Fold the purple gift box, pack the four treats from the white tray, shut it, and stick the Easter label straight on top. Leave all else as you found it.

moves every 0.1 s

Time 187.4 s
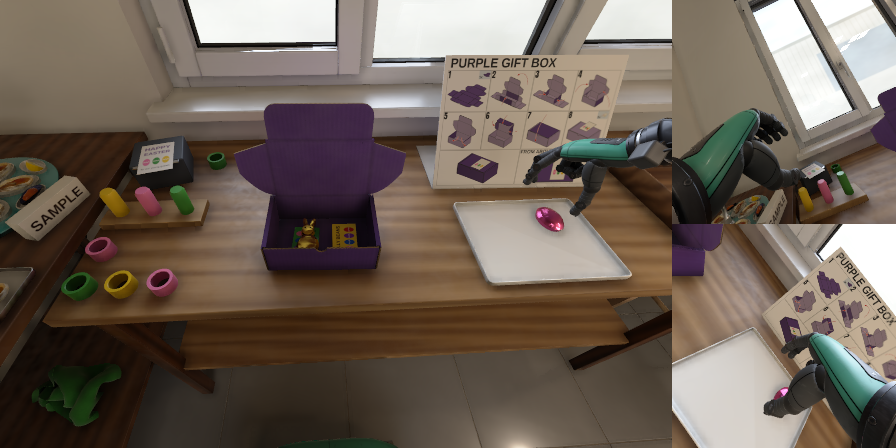C549 R607595351500600500458500591082t515499625i524596626m507595626r490540566l478539560e615568250 L392559302525552581504583445055t515488624i521418626m504418626r487417621l473415609e406573173 E497540

R552508509500517499500
R543513508501517499500
R530520506501518499500
R517522504500516500500
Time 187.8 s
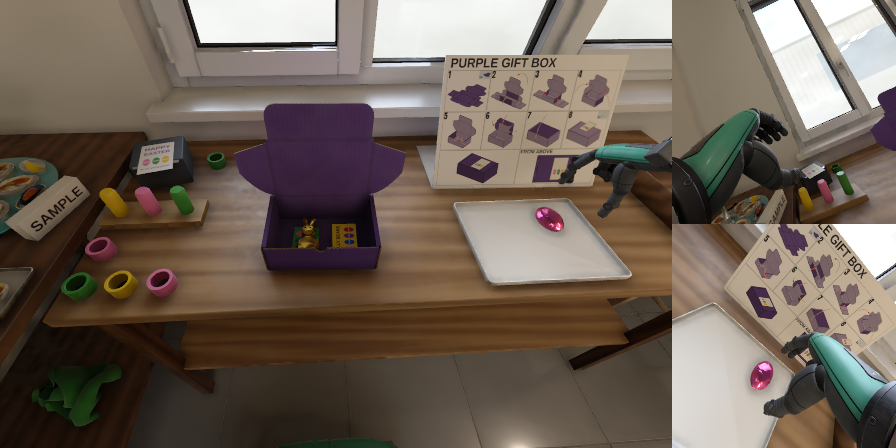C549 R625600355500600500481500598082t515499625i524596626m507595626r490540566l478539560e615568251 L392559302525552581504583445055t515488624i521418626m504418626r487417621l473415609e406573173 E497540

R507516501500510500500
hold
R499501500500501499500
hold
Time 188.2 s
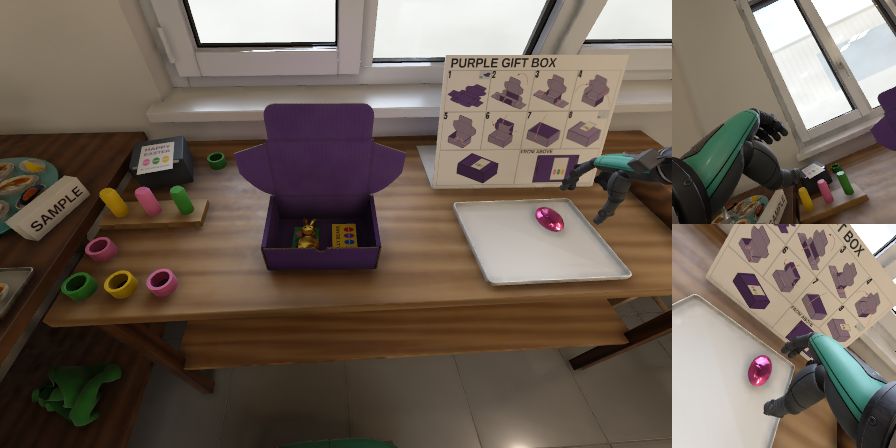C549 R627604355500600500490500600082t515499625i524596626m507595626r490540566l478539560e615569250 L392559302525552581504583445055t515488624i521418626m504418626r487417621l473415609e406573173 E497540

hold
R493513506500499500500i500502500
R487527512500498500500t500505501i500499500m500497500r500500499l501500499
R488537511500497500500t500500499i500500499m500500499r499500500l501500500
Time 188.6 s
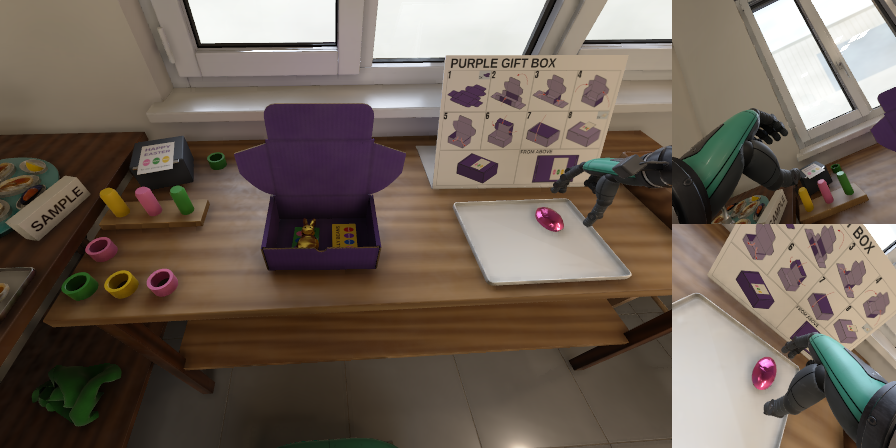C549 R624609357500600500489500599081t515499625i524597626m507595626r490540566l478539560e613571252 L392559302525552581504583445055t515488624i521418626m504418626r487417621l473415609e406573173 E497540

R494536507t500501500i500501500m500499500
R498529502t500505500i500498500m500498500r500500498l500501498
R499518500t500498500i500499500m500501500r500500501l500501500
R500508500
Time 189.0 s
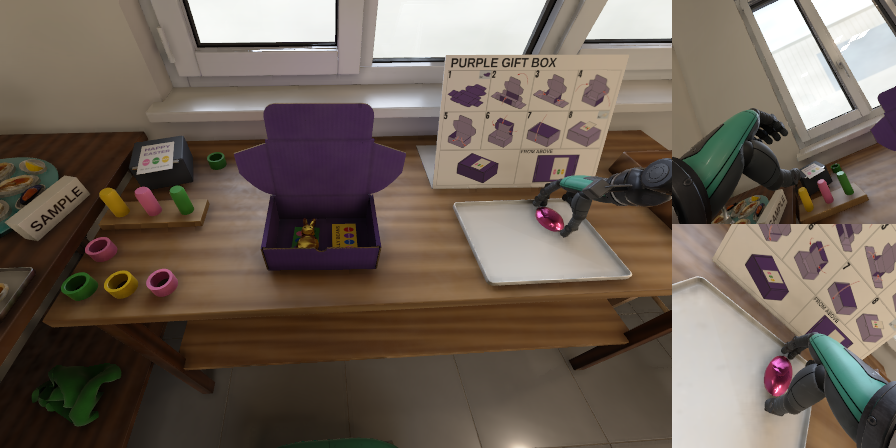C549 R622621359500600500487500599076t515503625i524595626m507593625r490540565l479539558e609574254 L392559302525553581504583445055t515488624i521418626m504418626r487417621l473415609e406573173 E497540

Rl500500501
hold
hold
R500500499
R500502499
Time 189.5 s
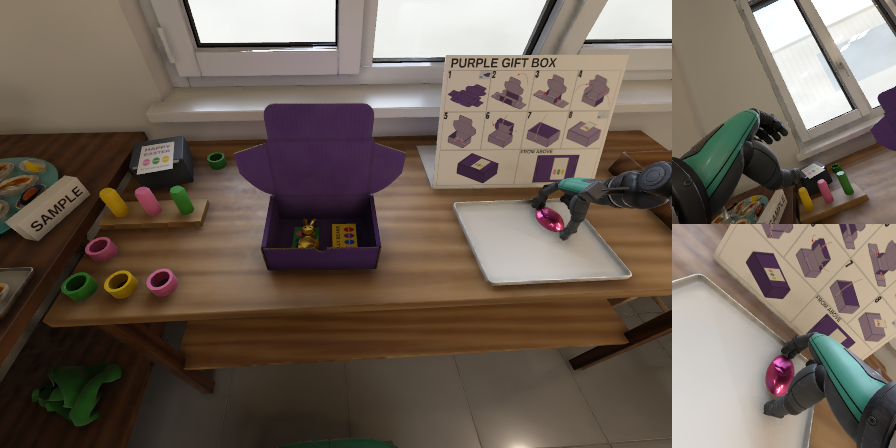C549 R622622359500600500487500599081t515499624i524595626m507595625r490540566l478540559e609575254 L392559302525552581504583445055t515488624i521418626m504418626r487417621l473415609e406573173 E497540

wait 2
R500501500t500502500i500498500m500497501
R500500500t500503500i500499500m500498500r500500499
Rt500508501i500497501m500495501r500500497l501500498
Rt500509501i500496501m500494500
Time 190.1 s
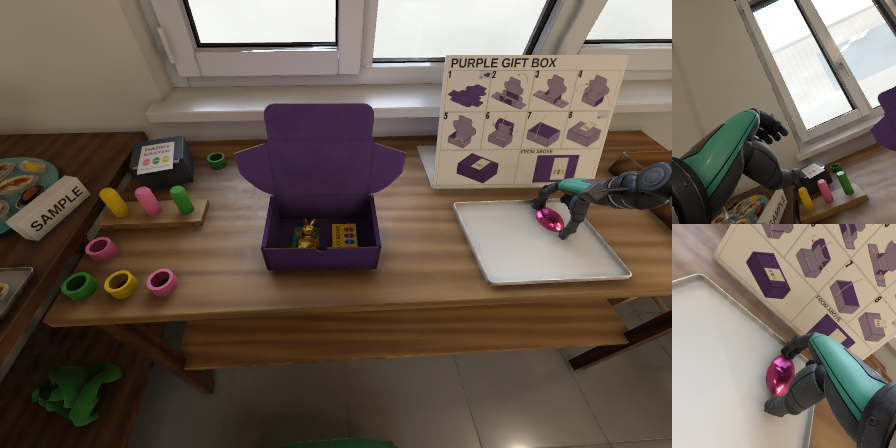C549 R622622359500600500487500599075t515502625i524593626m507593625r490540565l479540558e609575254 L392559302525552581504583445055t515488624i521418626m504418626r487417621l473415609e406573173 E497540

Ri500496500r500500497l501500497
Rt500506500r500500497
Rt500506500i500498500m500498500l501500498
Ri500498500m500497500r500500497l500500498
Rt500506500i500497500m500496500l500500498
Rr500501497l500500498
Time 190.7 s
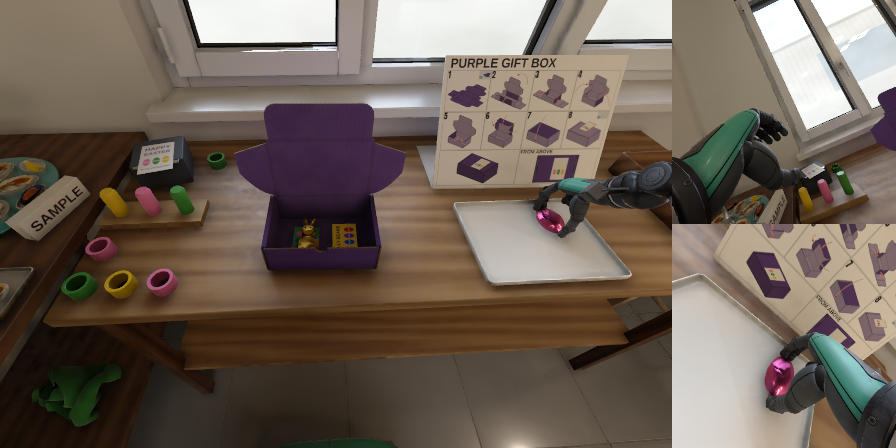C549 R622622359500600500487500599067t515506625i524588626m507589625r490540560l479540555e609575254 L392559302525552581504583445055t515488624i521418626m504418626r487417621l473415609e406573173 E497540

R501499500t500506500m500496500r500501497l500501498
Rt500507500i500498500m500496500l500501498
Rr500501498l500501498
R500497501i500497500m500495500
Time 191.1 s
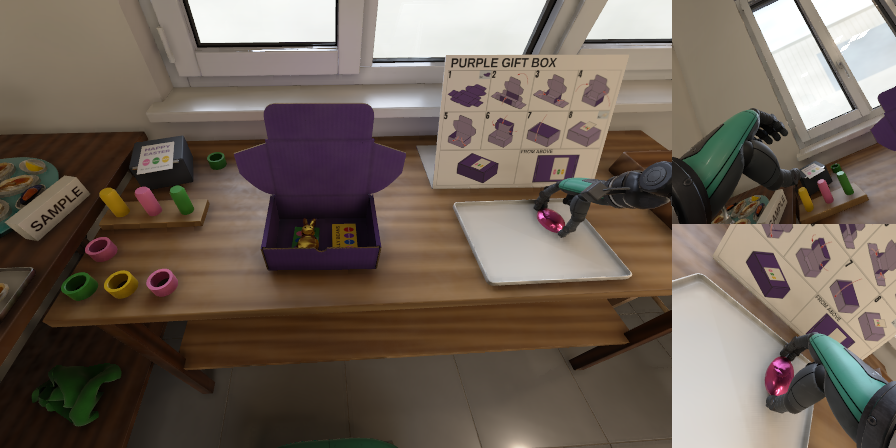C549 R622622359500600500487500599066t515507625i524588626m507588626r490541558l478541552e609575254 L392559302525553581504583445055t515488624i521418626m504418626r487417621l473415609e406573173 E497540

R499493500
R499486500m500495499r500501499l500501499
R500478500
R498466500500499500500
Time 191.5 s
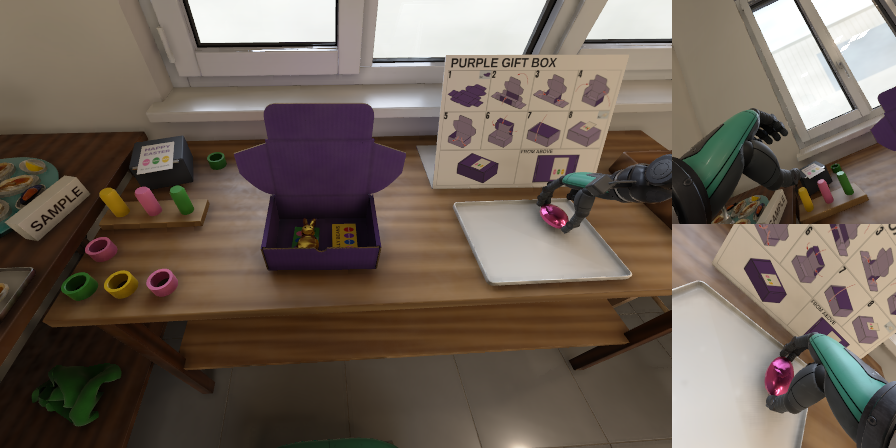C549 R622617359500600500488500599065t515507625i524587626m507587625r490542556l478542551e610573253 L392559302525553581504583445055t515488624i521418626m504418626r487417621l473415609e406573173 E497540

R494453498500497500500
R484450496500495500500
R469457493500492500500
R455472490500490500500
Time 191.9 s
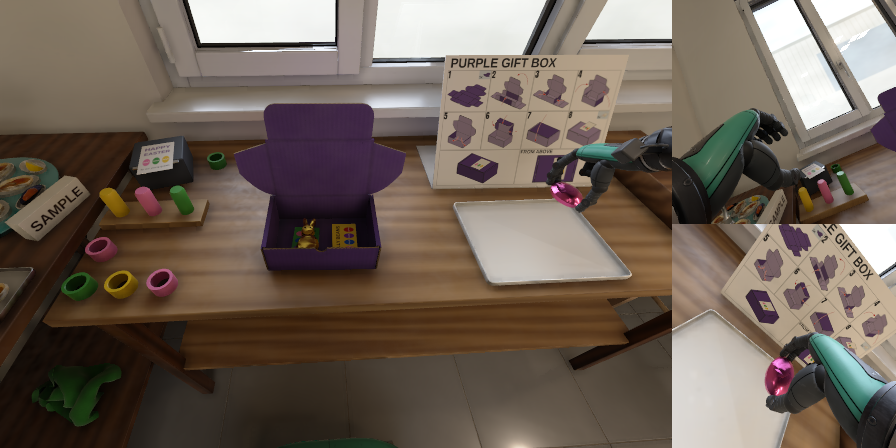C549 R616599357501600500481500598065t515507625i524587626m507587625r490542556l478542551e614569253 L392559302525552581504583445055t515488624i521418626m504418626r487417621l473415609e406573173 E497540

R447485488500489500500
R444495487499489501500
R443499487499489501500
R442499487500489501500
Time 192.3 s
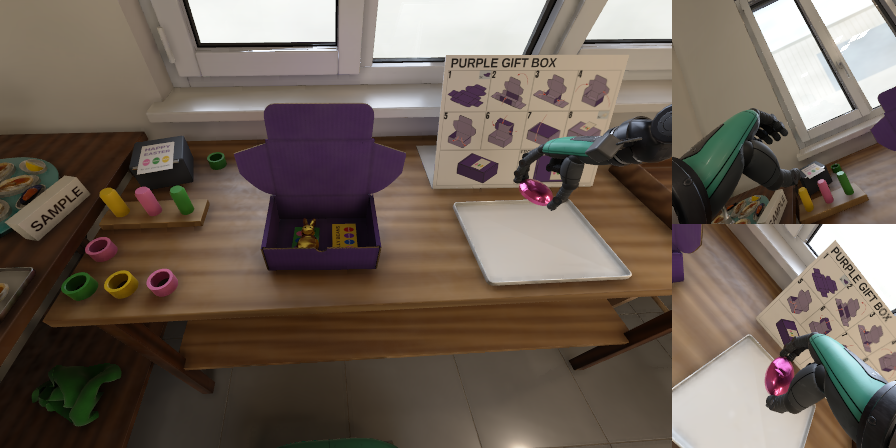C549 R594595352501600500467500594065t515507625i524587626m507587625r490542556l478542551e613571251 L392559302525552581504583445055t515488624i521418626m504418626r487417621l473415609e406573173 E497540

R442499487500489500500
R442498487499489501500
R443497488499490501500
R443498487500490501500
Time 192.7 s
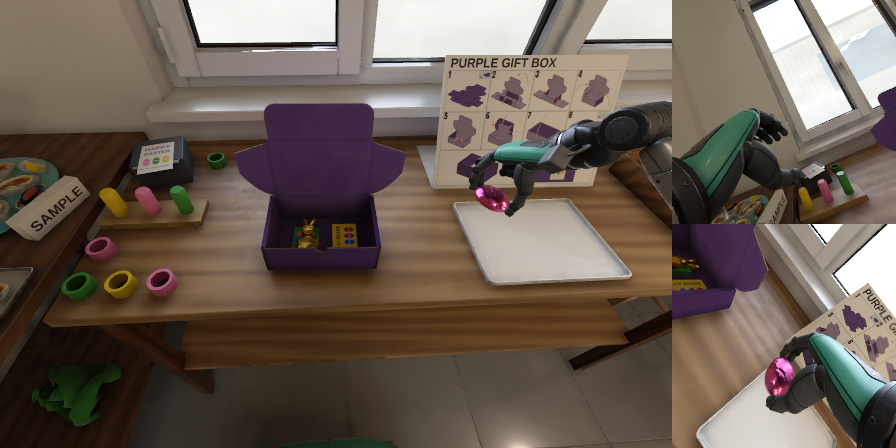C549 R571594347500600500453500588065t515507625i524587626m507587625r490542556l478542551e610574253 L392559302525553581504583445055t515488624i521418626m504418626r487417621l473415609e406573173 E497540

R444498487500490500500
R443498488500489500500
R443498489500489500500
R442499491500489501500
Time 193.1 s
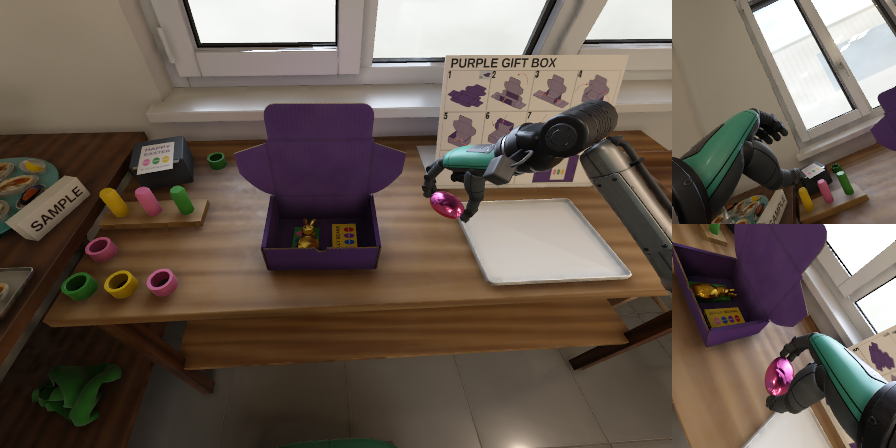C549 R548593342501600500440500580065t515507625i524587626m507587625r490542556l478542551e604578258 L392559302525553581504583445055t515488624i521418626m504418626r487417621l473415609e406573173 E497540

R442499493500490501500
R442500496500490501500
R442500499500489500500
R445502502500489500500
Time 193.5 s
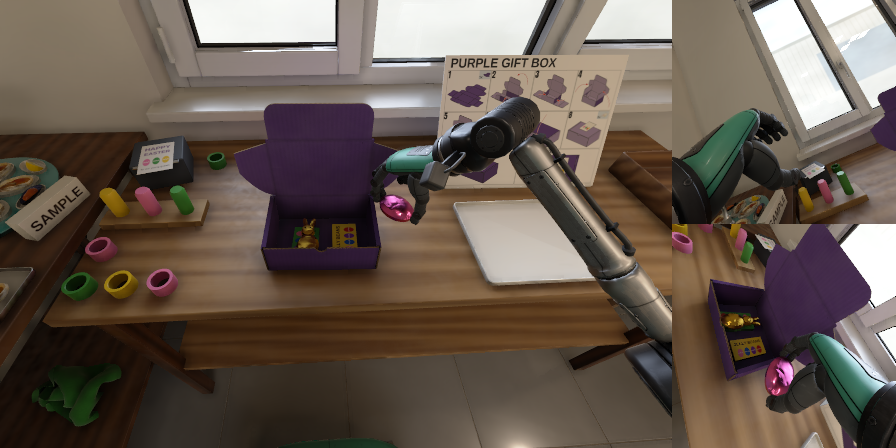C549 R524593339500600500429500570065t515507625i524587626m507587625r490542556l478542551e593581268 L392559302525553581504583445055t515488624i521418626m504418626r487417621l473415609e406573173 E497540

R449504503500490500500
R458510504500492501500
R468516505
R481516504
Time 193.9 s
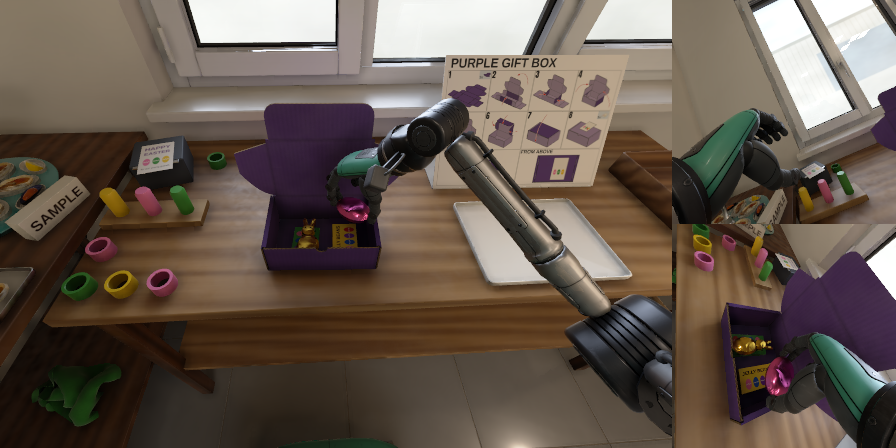C549 R506597341500600500422500562065t515507625i524587626m507587625r490542556l478542551e582582274 L392559302525553581504583445055t515488624i521418626m504418626r487417621l473415609e406573173 E497540

R492510502
hold
hold
hold
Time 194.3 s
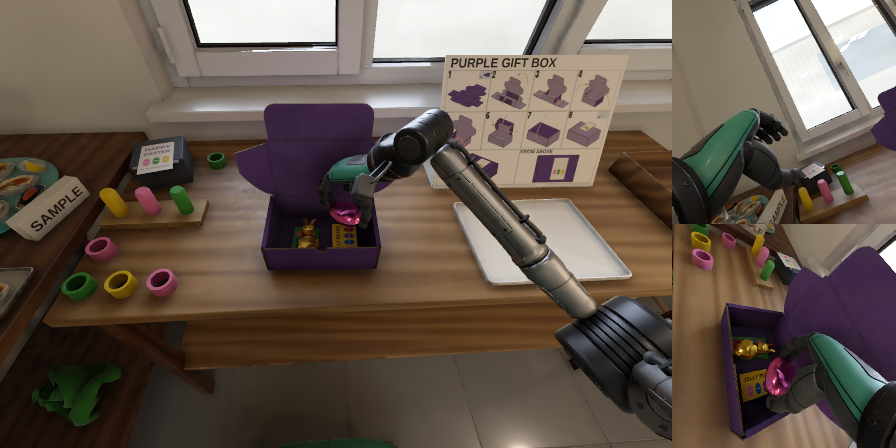C549 R504599341500600500422500562065t515507625i524587626m507587625r490542556l478542551e580583274 L392559302525553581504583445055t515488624i521418626m504418626r487417621l473415609e406573173 E497540

R498514503
R496528506
R497538505
R499536502500499500500
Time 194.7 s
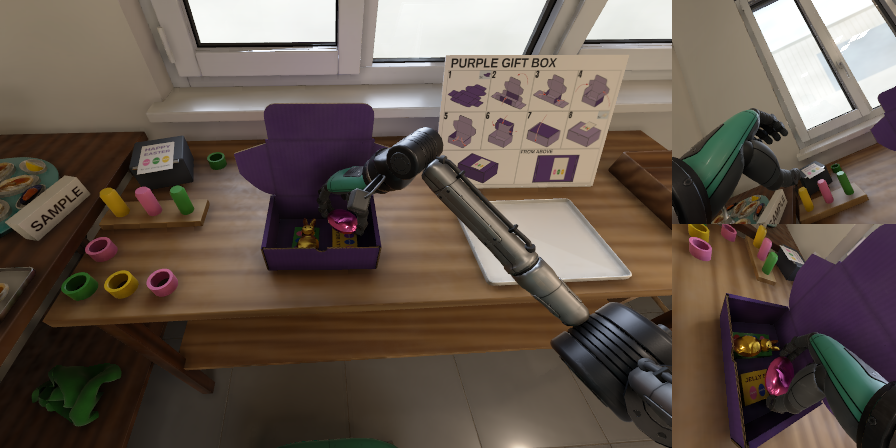C549 R503609343500600500422500562065t515507625i524587626m507587625r490542556l478542551e580585272 L392559302525553581504583445055t515488624i521418626m504418626r487417621l473415609e406573173 E497540

R500528500
R500517499t500505500m500497500r500501500
Rt500502500i500499500m500499500
R501502500t500499500i500501500m500501500r500499500
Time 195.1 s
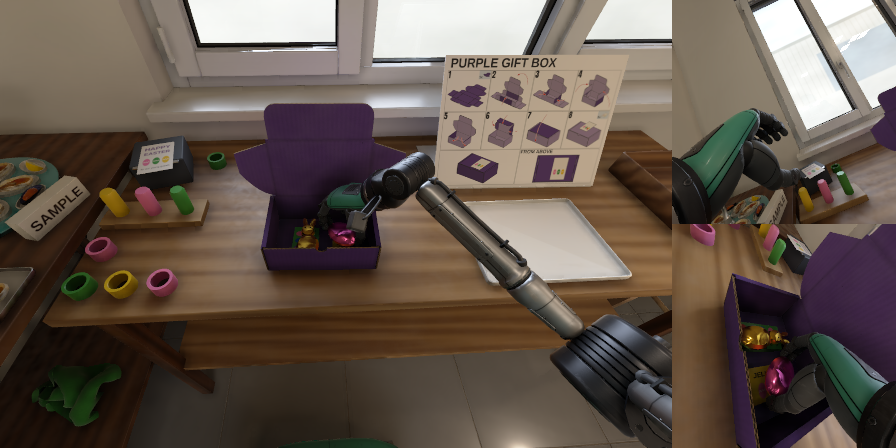C549 R503617343500600500421500561065t515507625i524587626m507588625r490543556l478542551e579587270 L392559302525552581504583445055t515488624i521418626m504418626r487417621l473415609e406573173 E497540

Rt500499500i500502500m500501500r500499500
Rt500498500i500502500m500502500
Rt500498500i500503500m500502500
Ri500502500m500502500
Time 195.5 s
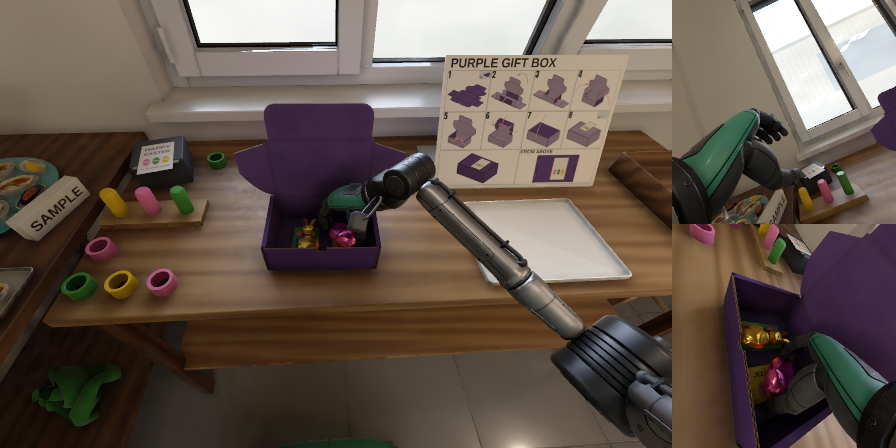C549 R503617343500600500421500561070t515505625i524590626m507590625r490542556l478542551e580587270 L392559302525553581504583445055t515488624i521418626m504418626r487417621l473415609e406573173 E497540

Rm500503500r500500502l500499501
Rt500498500i500501500r500500504l500498504
Rr500499503l501497504
Ri500501500r500499506l501499505
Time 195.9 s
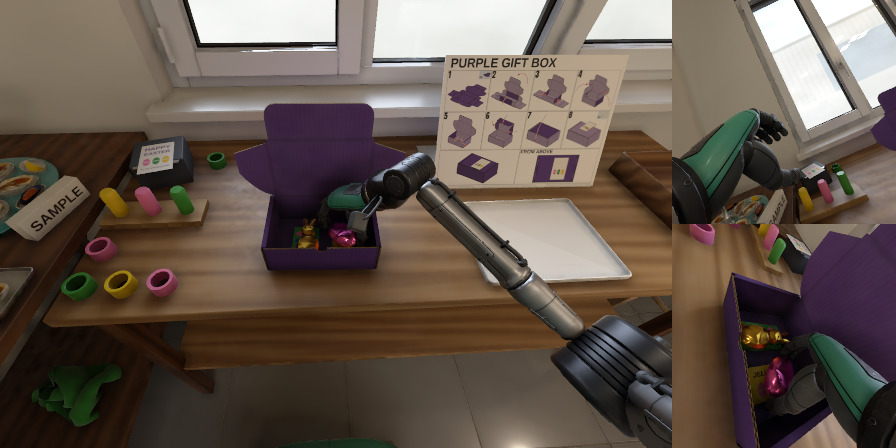C549 R503617343500600500421500561074t515503625i524591626m507593625r490541560l478539554e580587270 L392559302525552581504583445055t515488624i521418626m504418626r487417621l473415609e406573173 E497540

Rt500499500i500501500
Rr500499504l500500503
Rl500499502
Rt500499499r500500502l500500502 Lt500501500i500498500
Lt500506501i500493501m501496500r500506499l500502500
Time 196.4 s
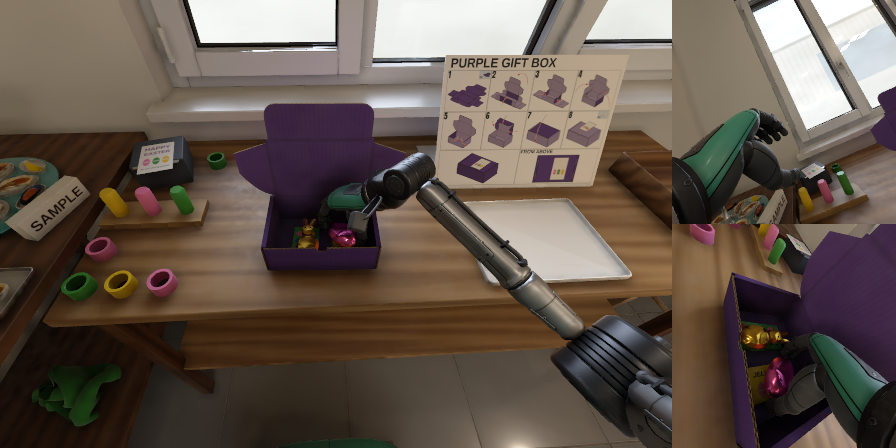C549 R503617343500600500421500561075t515502625i524592626m507593625r490540565l478539559e580587270 L392559302525552581504583445056t515489624i521417626m504418626r487417621l473415609e406573173 E497540

Lt500514501i501484501m501488501r501526489l502518499
Lt500520499i502483499m502481500r502538469l505538485
Lt500518498i502485498m502480500r502535455l506544461
Li501491498m502487499r502518457l504528456
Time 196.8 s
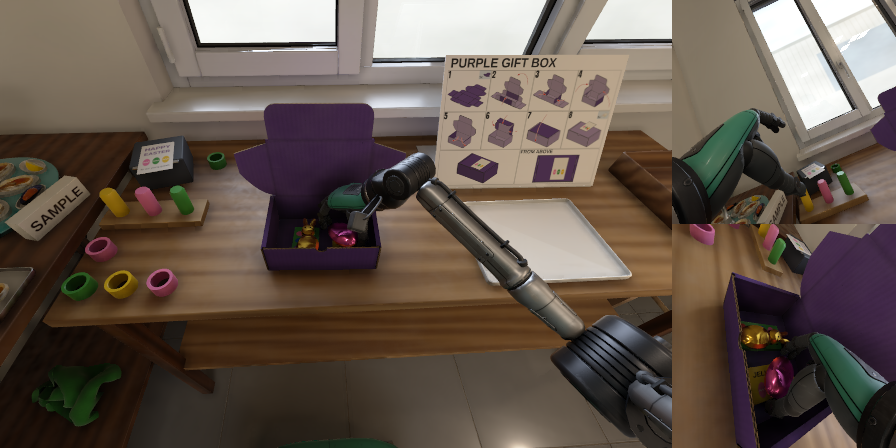C549 R503617343500600500421500561076t515501624i524592626m507593625r490540566l478539559e580587270 L392559302525552581504583445096t515510624i523397625m506397626r490459584l479460584e406573173 E497540

Lr501505475l501507468
Lm500498499l500500488
Lr500499497
Ll501500498e504507503
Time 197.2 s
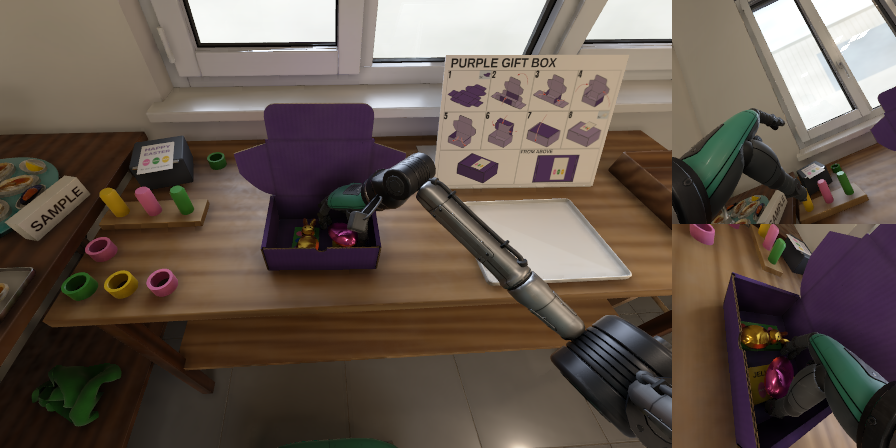C549 R503617343500600500421500561076t515501624i524592626m507593625r490540566l478539559e580587270 L392559302525553581504583445096t515512623i523396625m506394625r490460567l478462563e406573173 E497540

Ll501500498e510518509
Le516527514
Ll500500498e519531518
Le521532522
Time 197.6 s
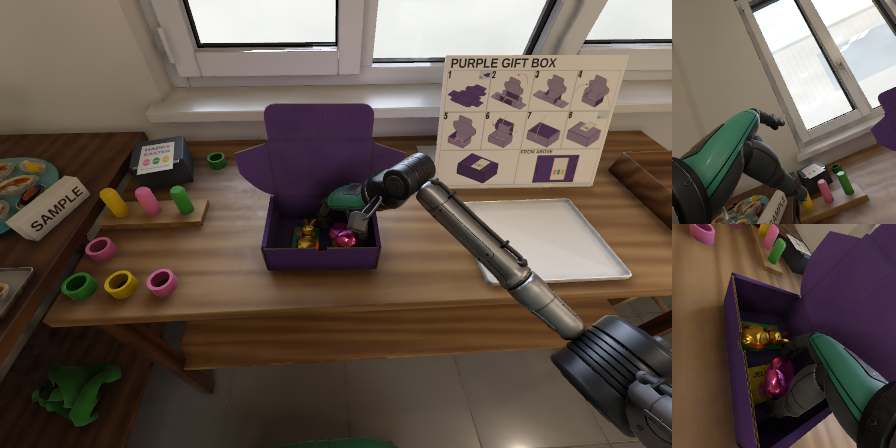C549 R503617343500600500421500561076t515501624i524592626m507593625r490540566l478539559e580587270 L392559302525552582504583445096t515513623i523396625m506394625r490459566l479462561e411583178 E497540

L501499500500501500500e522531526
Ll500499499e523530530
Le524528532
Le517519523
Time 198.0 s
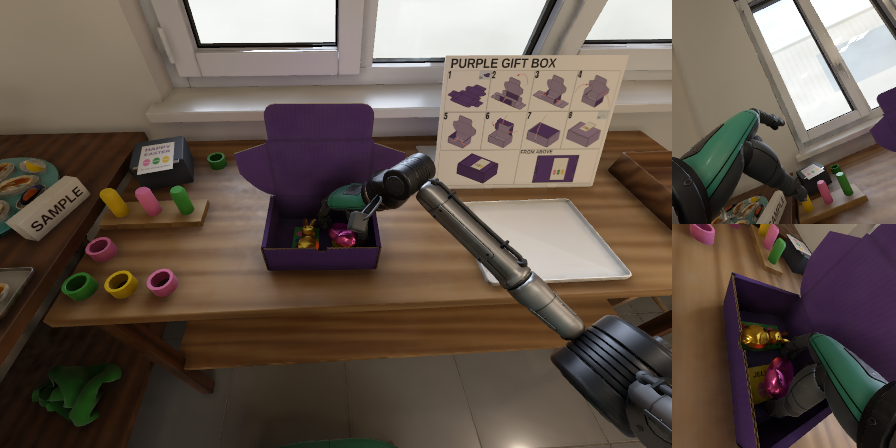C549 R503617343500600500421500561076t515501624i524592626m507593625r490540566l478539559e580587270 L393559302525552581504583445096t515513623i523396625m506394625r490459566l479461559e420595190 E497540

hold
L500500500500500500500
hold
hold
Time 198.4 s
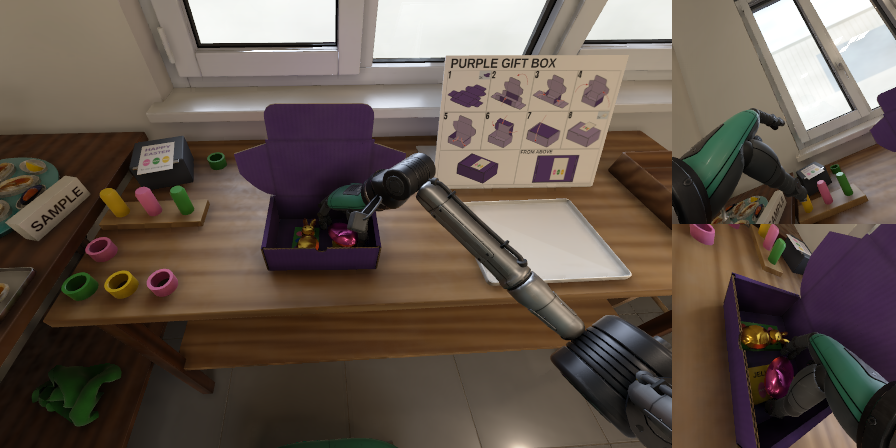C549 R503617343500600500421500561076t515501624i524592626m507593625r490540566l478539559e580587270 L393559302525552581504583445096t515513623i523396625m506394625r490459566l479461559e422597193 E497540

R500497500 L501500501499500501500t500499500i500501500m500501500
R500485500 L508503510495502503500t500495501i500505500m500505500
R500471499501501500500t500505500i500499499m500497500 L517506520490504506500t500494501
R500462498503504500500t500510500i500493499m500492500 L526510531487506507500t500492501i501501499m500505500
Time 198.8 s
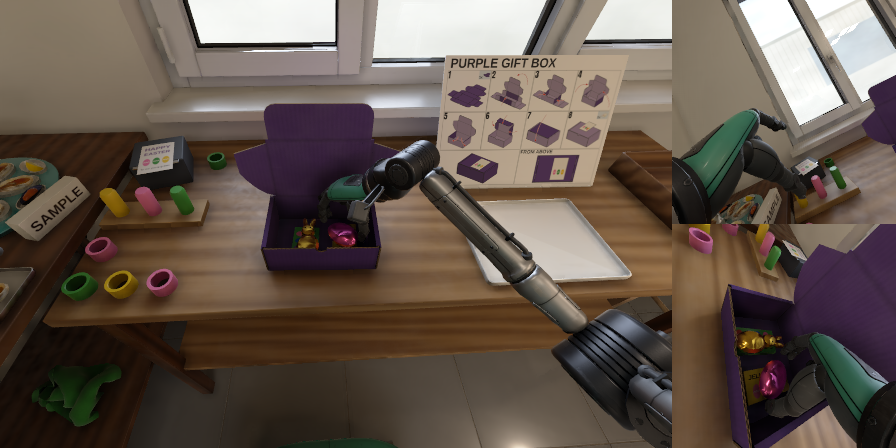C549 R503609343500600501422499562073t515503624i524591625m507591625r490540566l478539559e580586271 L397561308525561575498578438092t515508624i523404627m506398625r490459566l479461559e417595193 E497540

R500458495505508501500t500514500i500489500m500488500 L532514537486506508500i501497498m500505500
R503453489507513502500t500513500i500487500m500488500 L538516537486506508500i501496498m500505500
R507448483510516502500t500505500i500492500 L542517532486506508500i500494498
R511446478511517502500t500503500i500498500m500499500 L546518525486506508500t500501499i500492498m500501500
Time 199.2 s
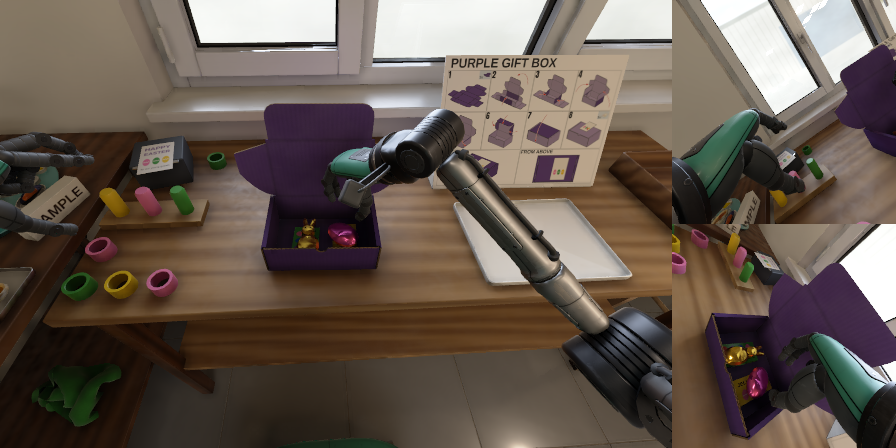C549 R505590338498599513435489575047t515516624i524578625m507578625r490540566l478539559e582584271 L412569321524577559484563424085t515503624i523404627m506403625r490459566l479461559e402588200 E497540

R513446477511517502500t500499500i500498500m500498500 L549519518486505508500t500492501i500498499m500506500r500500499l500500499
R511445487510518502500t500503500i500496500m500496500 L552519511487505508500t500499500i500495498m500501500r500501500l501500500
R508443499510518502500t500500501i500499500m500499500 L553519506487506508500i500501499
R505442508511517502500t500506500i500498500m500498500r500500499 L554519503486506507500i500502499l500500501
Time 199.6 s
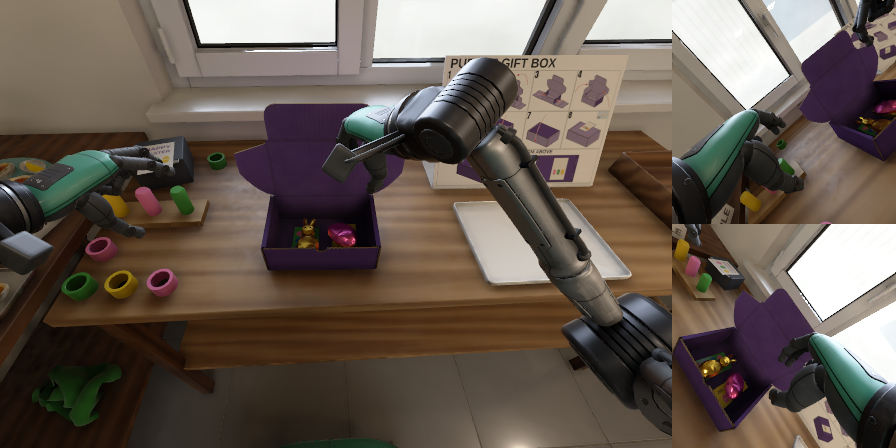C549 R509567335500596528456475586044t515517625i524576625m507577625r490540566l478539559e582582275 L432577325518589542472545415084t515501624i523401625m506405625r490460566l479461559e392583211 E497540

R503443513511517502500t500501500i500499500m500498500r500500501 L553520503486506507500t500502500e492494543
R500446520511518502500t500503500m500498500r499500500 L552522502486506508500e500499546
R497453527510518502500t500506499i500496500m500496499r500500499l501500499 L549524502486506508500e509504547
R493472535511517502500t500501500i500499500m500499500r499500500l501500501 L542526502487506508500
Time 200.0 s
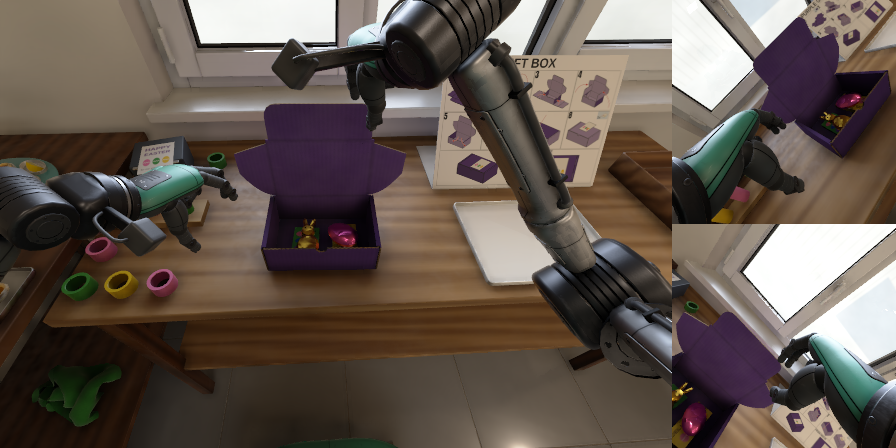C549 R509547345506591541479461590036t515522624i524573625m507573625r490540565l479539559e573572286 L452587325510597522462524411084t515503625i523403625m506404625r490460566l478461560e392582229 E497540

R491492539511517502500t500499500r500500501 L534528503487506507500
R492505536510514502500r500500501 L524528502490505505500
R494508529508511501500m500501500 L516524501494503503500
R497506517505506501500 L508515499
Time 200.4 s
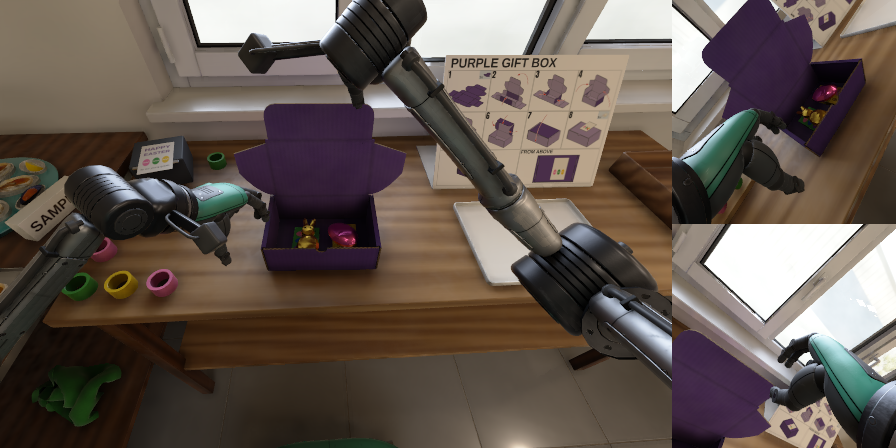C549 R506548359512586550496450587039t515520624i524574625m507574625r490540566l479539560e567569289 L461598326505599509455510411084t515503625i523403625m506404625r490460566l478461560e397585239 E497540

hold
R500501500501500500500
hold
hold
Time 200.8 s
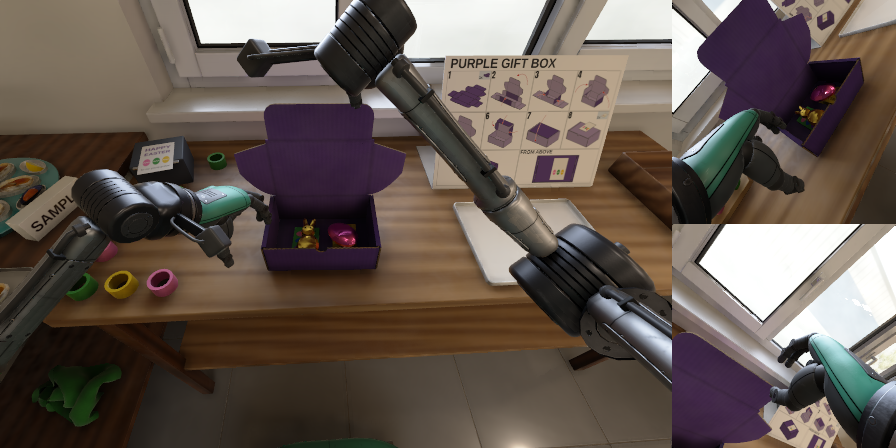C549 R506548359512585551497449586039t515520624i524574625m507574625r490540566l479539560e566570289 L461599326505599509455511411084t515503625i523403625m506404625r490460566l478461560e398585239 E497540

L500501500
R500501500e501498498 Le500497498
Re502495494 L500501500e501493496
Re503491491 Le502488493
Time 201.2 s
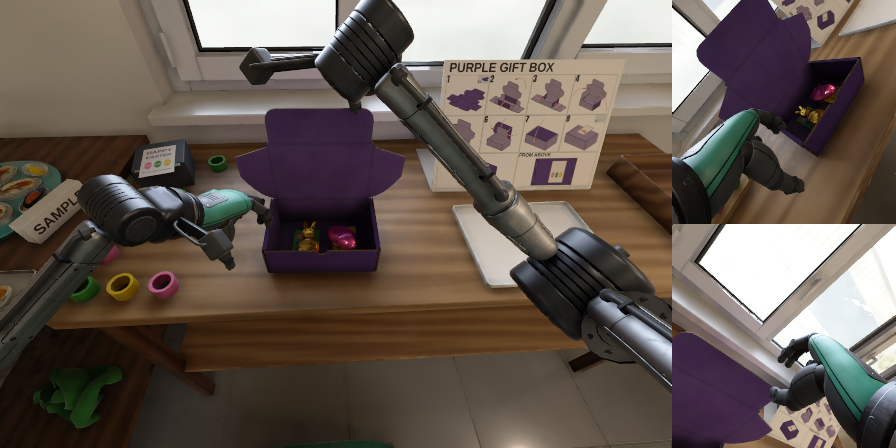C549 R506551360512585551497449586039t515520624i524574625m507574625r490540566l479539560e567571289 L461601327505599509455511411084t515503625i523403625m506404625r490460566l478461560e398586239 E497540

Re504489489 Le503485491
Re505487488 Le503483490
Re505486487 Le503481490
Re505485487 Le503481490
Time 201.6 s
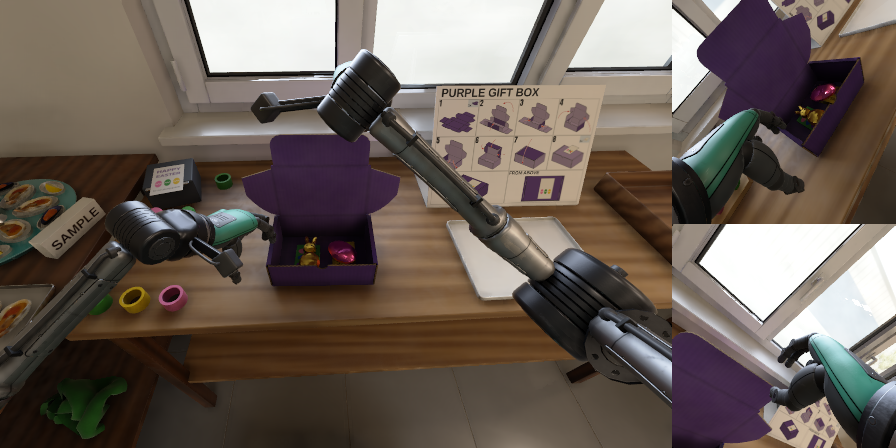C546 R506560364512585551497449586039t515520624i524574625m507574625r490540566l479539560e568575289 L461610330505599509455511411084t515503625i523403625m506404625r490460566l478461560e399589240 E497540

Re505485488 Le503481491
R501501500e504486490 L500500499e503483492
R500500500e503488491 Le503486494
R500499500e502490493 L500499500e503489496
